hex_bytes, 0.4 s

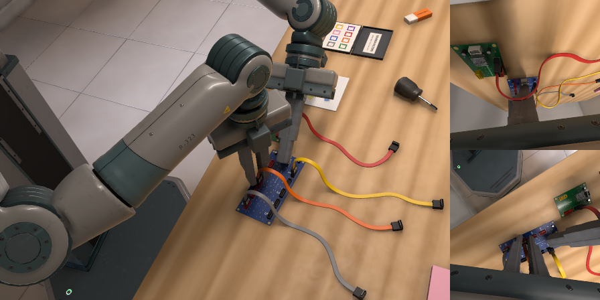R -40 651 440, 0 100 0, 90 0 43, 14. L 12 657 478, -28 65 -70, 92 -2 -38, 0. Camera 683, -12 79 61, 99 15 0

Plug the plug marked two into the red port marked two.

79E76A7A37EE7FF808FFF800800800800800800FFF
